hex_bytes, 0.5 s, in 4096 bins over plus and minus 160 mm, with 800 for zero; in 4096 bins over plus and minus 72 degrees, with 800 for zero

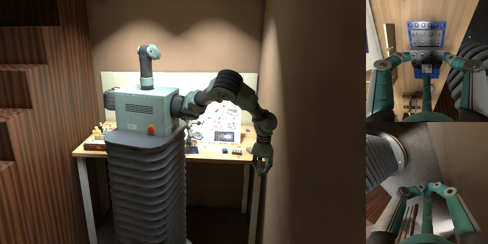R 336 642 1095, 0 100 0, 53 0 -85, 0, tips 0 -5 146, 5 7 147, -8 6 147. L 7 734 1671, 1 100 0, 51 -1 -86, 65, tips 0 43 147, 37 -22 147, -31 -18 146. Base. Camera 810, 0 34 94, 100 1 0

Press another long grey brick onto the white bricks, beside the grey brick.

7FD7FE7FE800800800FFF80080080080D80A7F48008008007EB7F18DB800800800A52800800800800800800800800800800800800
